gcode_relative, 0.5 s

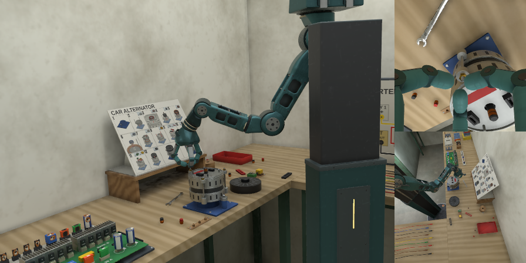R 193 479 147, 0 -1 -100, -45 -90 1, 14, tips 0 -17 135, 13 7 135, -12 7 135. Base. Camera -1273 674 552, 97 -16 -18, -17 -98 -6

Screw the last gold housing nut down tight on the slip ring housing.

G91 G1 X-0.4 Y-0.3 Z-20.0 A0.0 B0.0 C0.0 S17.6
